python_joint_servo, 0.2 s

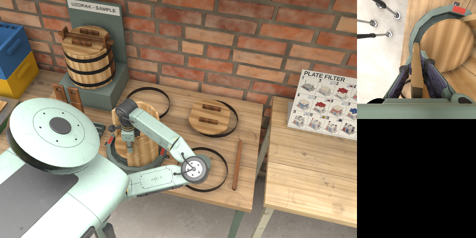R joints 55 102 -64 139 -62 97 -36, 493 85 167, -1 0 -100, 83 55 -1, 14. Torso joints 618. Base. Camera -174 -586 1423, 56 36 -75, 57 -82 3
arm.servo_j([0.966, 1.772, -1.124, 2.424, -1.090, 1.695, -0.620])
arm.gripper.move(0.014)
torso.move(0.618)
base.move(0.000, 0.000, 0.000)

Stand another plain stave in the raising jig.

arm.servo_j([0.968, 1.755, -1.163, 2.445, -1.131, 1.675, -0.616])
arm.gripper.move(0.000)
